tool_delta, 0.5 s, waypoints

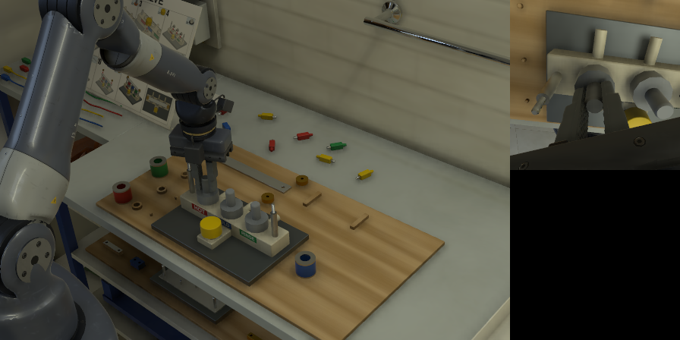R -161 911 1263, 0 100 0, 95 0 -31, 17. Base. Camera 1768, -4 57 82, 100 7 0

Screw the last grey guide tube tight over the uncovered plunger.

R501500500500501501515 B500500500
